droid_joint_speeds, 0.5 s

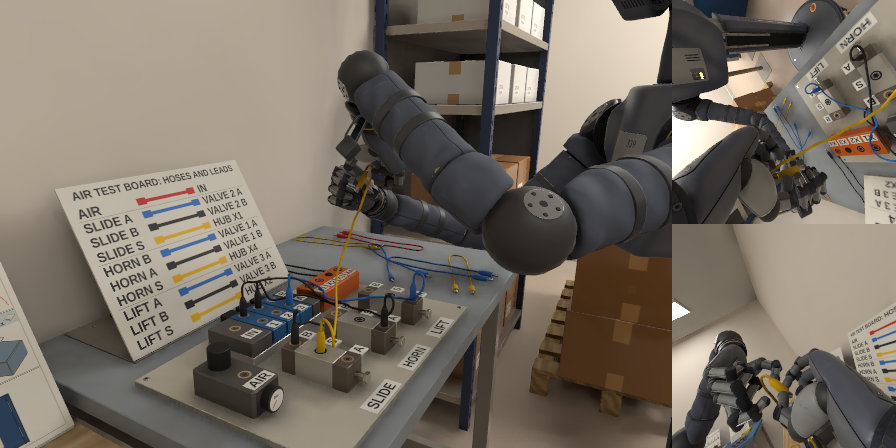R joints 38 6 -29 79 121 -43 -15, 568 97 1094, -32 94 5, 82 25 51, 0, tips 19 38 106, 18 58 108, 6 45 63, -10 43 56, -22 41 51. L joints 74 34 -46 89 107 -93 -136, 560 83 1106, 51 -66 -55, 84 27 46, 12, tips 18 -28 107, 17 -67 108, 6 -43 74, -10 -40 66, -21 -39 60. Torso joints 676. Base. Camera 449 938 1251, 18 -95 -25, -98 -19 0

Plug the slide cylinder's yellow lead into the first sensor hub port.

[0.00, 0.00, 0.00, 0.00, 0.00, 0.00, 0.00, 1.00, 0.000, 0.000, 0.000, 0.000, 0.000, 0.000, 0.000, 0.000, 0.000, 0.000, 0.000, 0.000, 0.000, 0.000, 0.000, 0.02, -0.03, -0.01, -0.03, -0.01, 0.00, 0.00, 0.87, 0.000, 0.000, 0.000, 0.000, 0.000, 0.000, -0.002, -0.001, -0.001, 0.000, 0.000, 0.000, 0.000, 0.000, 0.000, 0.000, 0.000, 0.000, 0.000]
